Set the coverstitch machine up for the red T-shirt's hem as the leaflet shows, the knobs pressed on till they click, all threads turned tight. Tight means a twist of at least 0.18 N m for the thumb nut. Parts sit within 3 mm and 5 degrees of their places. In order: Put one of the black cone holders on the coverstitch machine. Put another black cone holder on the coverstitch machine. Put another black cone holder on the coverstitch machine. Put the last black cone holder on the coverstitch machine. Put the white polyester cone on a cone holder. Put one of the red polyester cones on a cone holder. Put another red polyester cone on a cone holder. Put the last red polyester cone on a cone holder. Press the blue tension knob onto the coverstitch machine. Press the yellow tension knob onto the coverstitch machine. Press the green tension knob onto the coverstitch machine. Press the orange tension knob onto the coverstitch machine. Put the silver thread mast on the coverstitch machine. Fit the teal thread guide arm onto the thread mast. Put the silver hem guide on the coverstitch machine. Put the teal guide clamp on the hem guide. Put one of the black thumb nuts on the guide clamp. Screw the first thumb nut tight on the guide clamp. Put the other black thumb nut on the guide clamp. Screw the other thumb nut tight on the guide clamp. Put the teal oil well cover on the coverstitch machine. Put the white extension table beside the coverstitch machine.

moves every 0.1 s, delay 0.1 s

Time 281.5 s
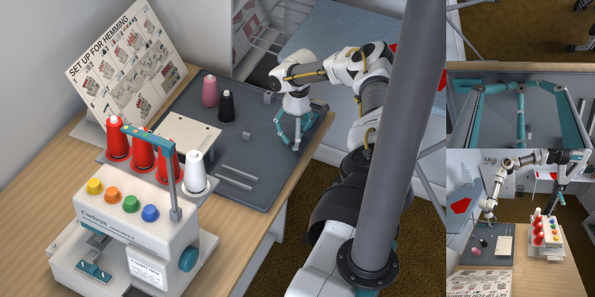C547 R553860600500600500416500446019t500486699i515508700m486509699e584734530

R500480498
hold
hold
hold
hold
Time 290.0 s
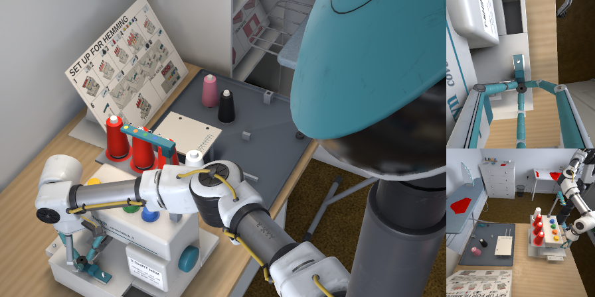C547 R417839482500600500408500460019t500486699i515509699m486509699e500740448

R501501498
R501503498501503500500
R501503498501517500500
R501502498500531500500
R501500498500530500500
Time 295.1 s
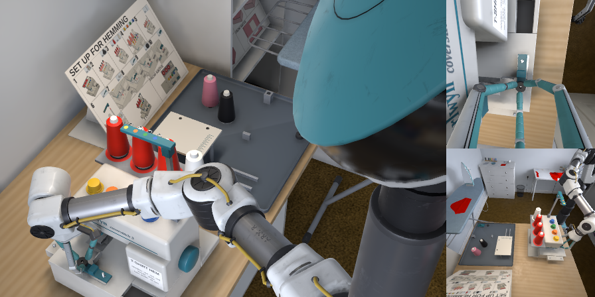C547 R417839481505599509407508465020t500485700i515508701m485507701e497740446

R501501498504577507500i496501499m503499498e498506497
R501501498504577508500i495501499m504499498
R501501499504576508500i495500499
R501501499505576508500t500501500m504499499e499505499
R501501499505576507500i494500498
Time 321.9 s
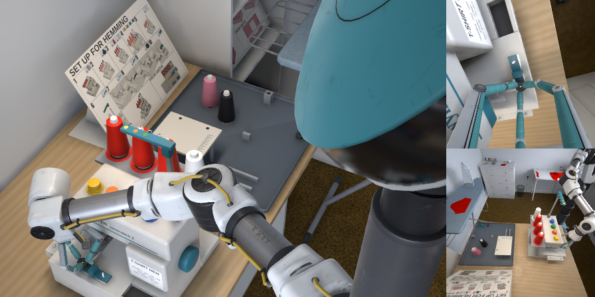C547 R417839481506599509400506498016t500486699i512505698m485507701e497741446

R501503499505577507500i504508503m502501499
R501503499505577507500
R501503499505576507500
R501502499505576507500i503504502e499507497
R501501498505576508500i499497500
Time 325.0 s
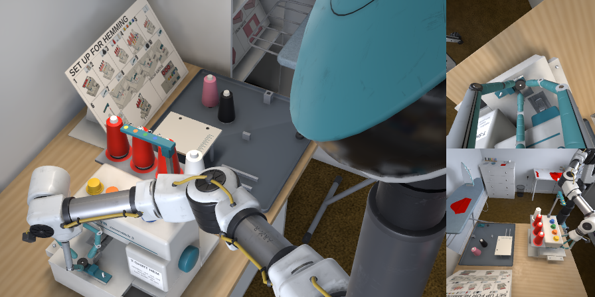C547 R417838481506599510487491599028t500479699i518510699m482510700e498743446

R500511498
R500509498
hold
hold
R501499498
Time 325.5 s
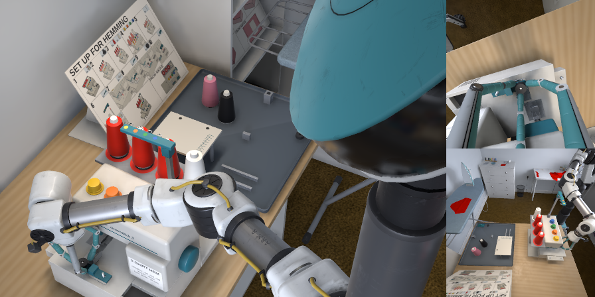C547 R417842481506599510477492597028t500480699i518510699m483510700e497745445

Rt500505500i496498500m505497500e498498499
hold
Rt500505500i496498500m505497500
Rt500506498i493496498m508495497
Rt500517493i480488491m522487490
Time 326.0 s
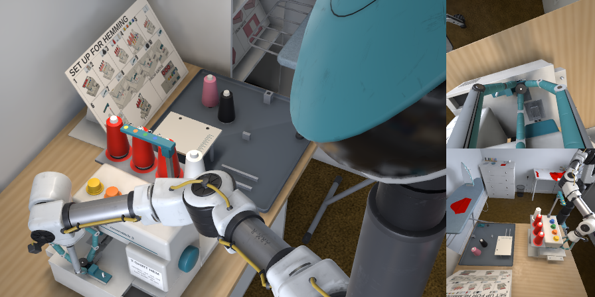C547 R417842481506599510478492597022t500483700i515509700m485509700e497744445

Rt500528488i467481483m535480482
R501498499500502501500t500531487i464479481m538478480
R502498499500506501500
R502498499501509501500t500529488
R501498499501511501500i464479481m537477480
R501498499501512501500
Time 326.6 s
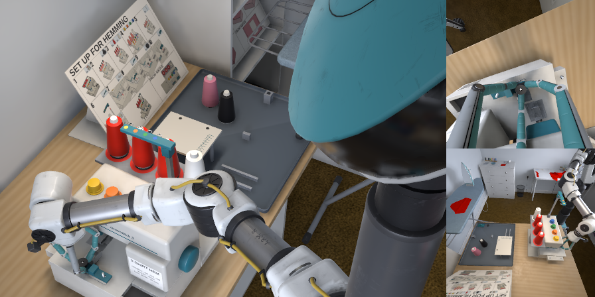C547 R417843481505599509484492598019t500485698i515508699m487510700e497744445

R501498498501513501500i462481480m535476480
R500498498501513501500
R500497498501513501500i461483481m533475481
R500497499501513501500
R500497499501514501500
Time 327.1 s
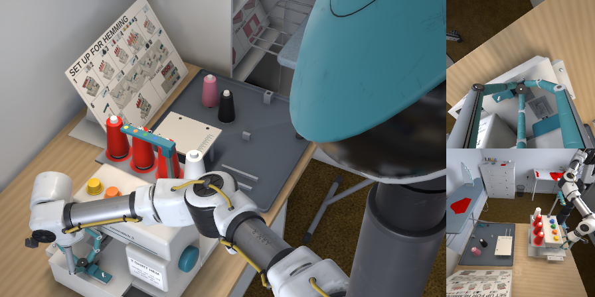C547 R417843481505599509504491599018t500485698i514508699m488510699e497745445

R501497499501514501500
R501497498501514501500
R501497498501513501500m533474480
R501497498501513501500m532472480
R501497499501513501500
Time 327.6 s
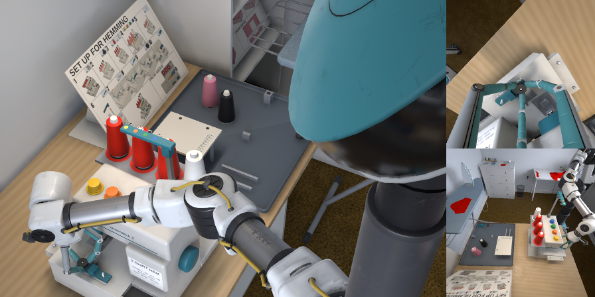C547 R417843481506599509520490597018t500485698i514508699m489511699e497745445

R501497498501514501500e497498498
R501497498501512501500i463483481m531472481
hold
Rm530471481
hold
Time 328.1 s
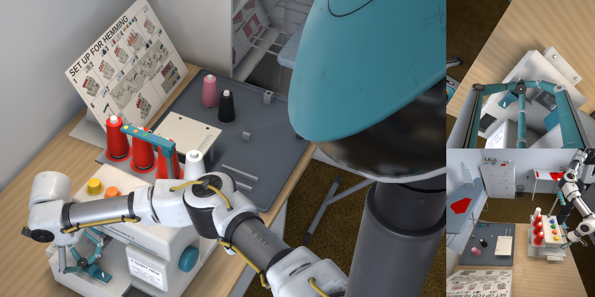C547 R417843481506599509535489593018t500485698i514508699m489511699e497745445

hold
Rm529470481
hold
hold
Ri462483481m529469481
hold
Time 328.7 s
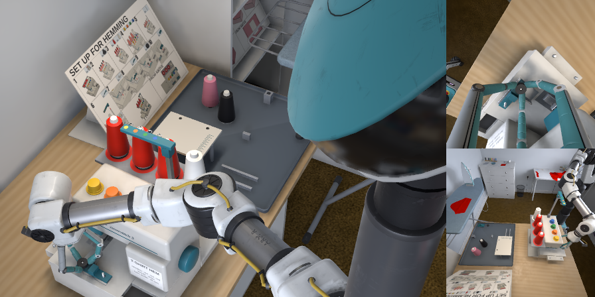C547 R417843481506599509535490593018t500485698i513508699m489511699e497745445

R501496498
Ri463483481m528468481
hold
hold
Rt500514495i480491492m516485492
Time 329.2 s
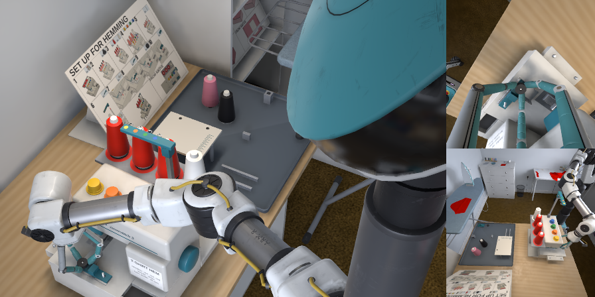C547 R417843481506599509535490593018t500485698i513508699m489510699e497745445

Rt500501500i500500501m501500500
Rt500499500i501500500m499500500
Rt500499500i501501500m498501500
Rt500498500i501501499m498501500
hold
Rm497501500
Rt500501500
Rm496501500
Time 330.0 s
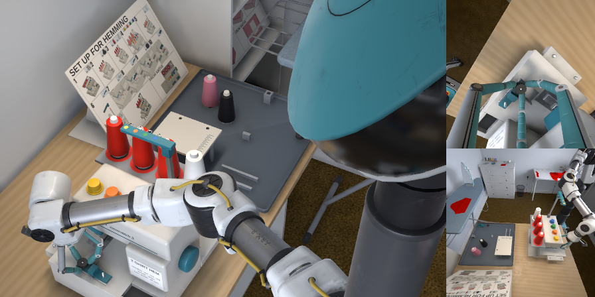C547 R416843481506599509535490593023t500482699i516510699m487511699e497745445

Rm496502500
Rm495502500
hold
Rm495502500
hold
Rm494502501
Rm494502501
R502496498501499500500
R502496498500493499500m494502501
R502497498500484498500m493502501
R502497498499474497500
R502497499499467497500
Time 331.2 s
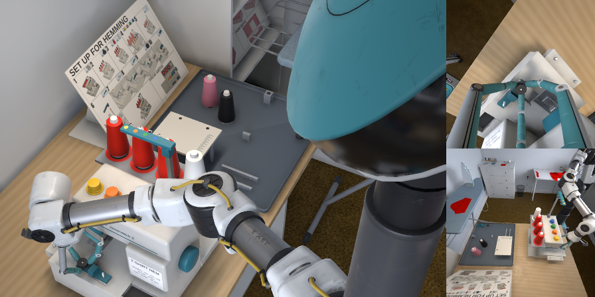C547 R416843481506599509518490598024t500483699i516510699m484510699e497745445

R502497499498462496500m495505501
R502498499498462496500
R501499499498472497500m498504501
Rm503499500
R501498499500494500500m505498499
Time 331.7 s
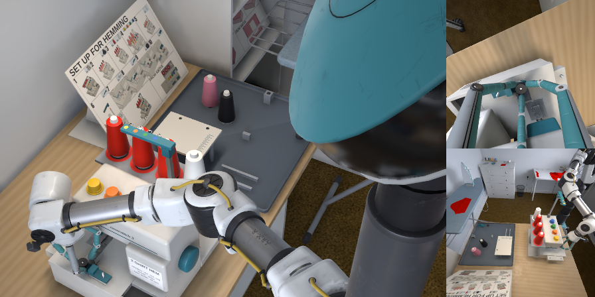C547 R417842481506599509478492597027t500482699i516510699m482514700e497744445

R501498498500498500500t500498501i499499501m501496500
Ri497498501m503495500
R501499498i496497500m503495500
Ri499499500m504497500
Rt500503499i495497498m504497498
Rt500513496i483490494m515491494
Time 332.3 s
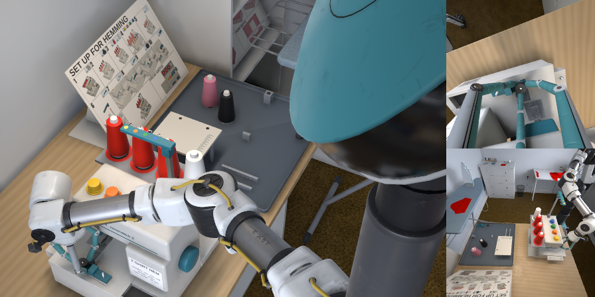C547 R417842481506599509477492597020t500483699i514509700m486508699e497744445

Rt500523491i471483486m528484486
Rt500528488i462478479m537479480
hold
R500497498501504500500t500525490i462477480
R500497499501508501500i463477480m537481481e496498498
R500497498501512501500
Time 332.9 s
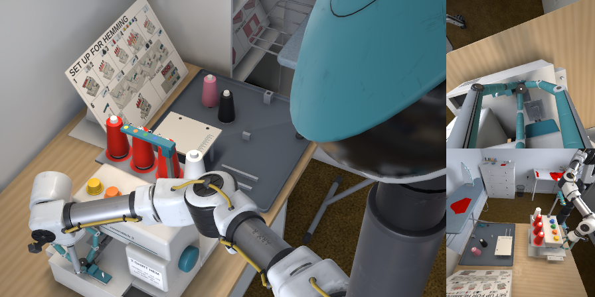C547 R417842481506599510482492598018t500485697i513509699m486507699e497744445

R501497498501513501500
R500498498501513501500
R500498498501513502500
R500497498501514502500
R501497499501514502500
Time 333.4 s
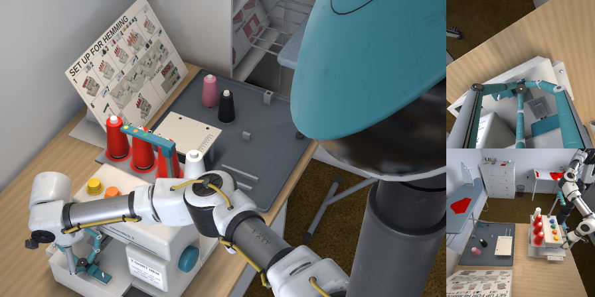C547 R417842481506599510500490600018t500485697i514508699m487507699e497744445

R500497499501514501500i462478480m537482481
R500498499501513501500
R500498499501513501500
R500497499501513501500
R500497499501513501500
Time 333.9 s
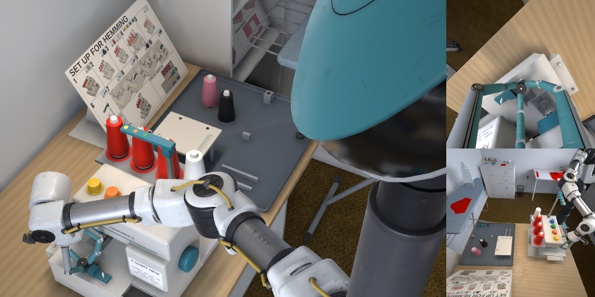C547 R417842481506599509517490598018t500485697i514508699m487508699e497745445

R500497499501513502500
R501497499501513502500
R501497499501513502500
R501498499501510501500
Ri461480479m537482481
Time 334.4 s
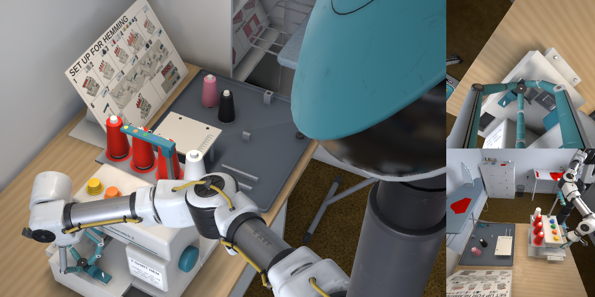C547 R417842481506599509534489594018t500485697i514508699m488508699e498745445

hold
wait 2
Rt500512496i479489492m519490493
Rt500501500i500500501m500500501
Rt500499500i501500500m499500500
R500498499t500499500i501501500m499501500
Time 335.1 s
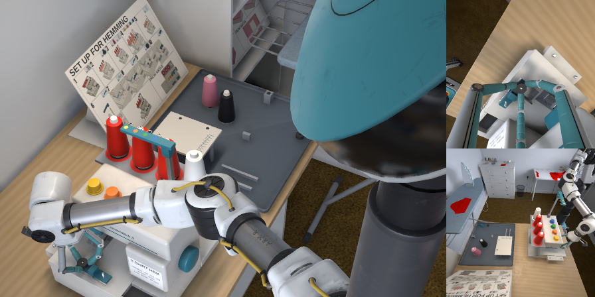C547 R417842481506599510536489593021t500484698i516509701m486509700e497746445

Rt500499499i501501499
hold
hold
Rt500501500m501500499
hold
hold
Rt500502500
hold
R501499499
Rm502500499
R501500499
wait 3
R501499499500492499500e496497499
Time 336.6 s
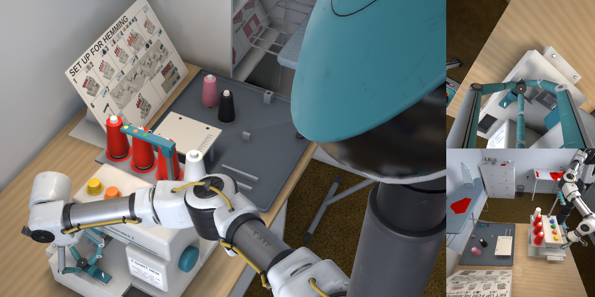C547 R417842481506599510536489593024t500482698i517510700m485510698e497746445

R501498499499484498500
R501498499499473497500t500501499m502501500
R500498499498466497500t500501499
R500499499498462497500
R500499499498462497500m503503501
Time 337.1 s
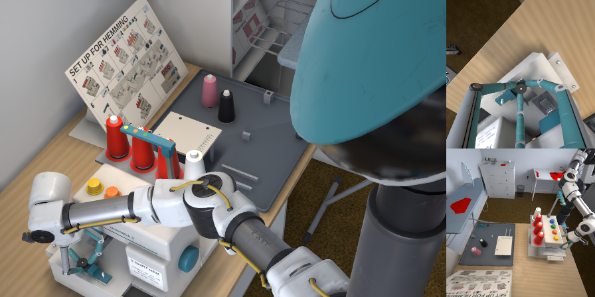C547 R417842481506599510508490599023t500483697i517510700m484508698e497744445

R500499499498472498500
R500499499499483498500m504505501
Rt500499500m505506500
Rt500494502i497499500m500499500
Ri495497500m499498500
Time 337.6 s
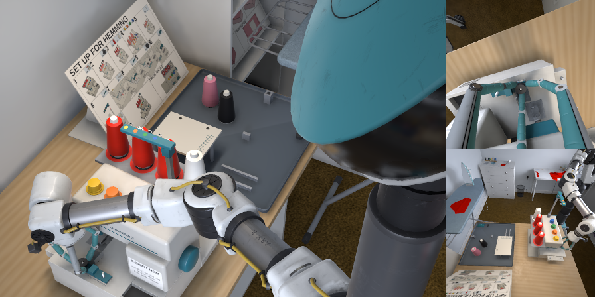C547 R417843481506599509477492597024t500482697i517510700m486512699e496745445

Rm498498500
R501498498t500503500i494496498m506494498
Rt500515495i480489491m520487491
Rt500525491i468481483m533480484
Rt500525490i463480480m536479481
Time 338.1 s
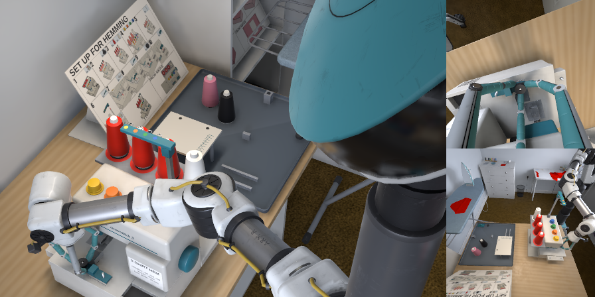C547 R416843482506599510477492597020t500483697i514508699m487508699e497744445

Rt500523491
R502498497500501500500m536479481
R502498498500504500500
R502498498500508501500
R502498498501511501500
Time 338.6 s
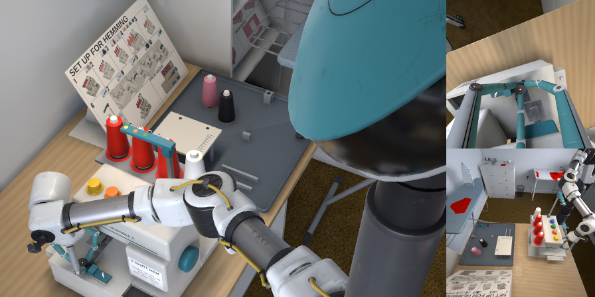C547 R416843482506599509481492598019t500484697i514507699m487509699e497745445

R502497497501512501500
R501497497501512501500e495500498
R501497498500512501500i461482480
R501497498500512501500
R501497498501513501500t500521492i460484480m533476481
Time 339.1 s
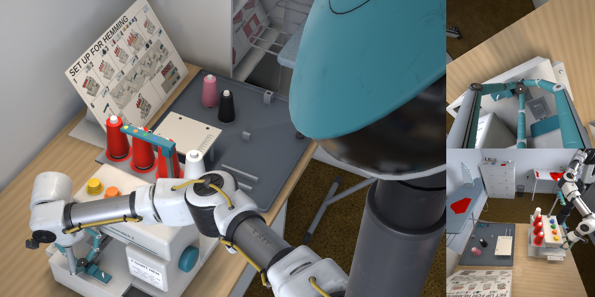C547 R417843482505599509499491600018t500484697i516504699m490510698e497744445

R500497497501513501500i459486479m532475481
R500497497501513501500
R500497497501513501500i458488480m530474482
R500497498501512501500i458490480m530473481
hold
